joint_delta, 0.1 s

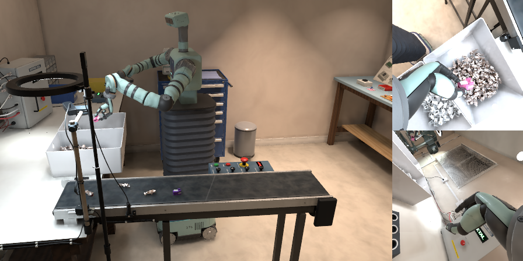R joints 32 69 -43 120 17 -24 55, 501 -180 1148, 62 26 -74, 52 57 64, 20, tips 13 17 104, 12 62 105, 5 37 62. L joints 35 58 -13 97 93 -122 -108, 527 432 1149, 83 20 -52, 53 2 85, 4, tips 14 -29 104, 13 -53 105, 6 -38 53. Torso joints 404. Base. Camera 359 2088 1754, -19 -90 -39, -98 21 1

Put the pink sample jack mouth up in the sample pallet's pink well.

R502498499501501496500501t500499500i500500500m500500500 L498500502499498502496496t502485494i502514495m500500500 B469463433
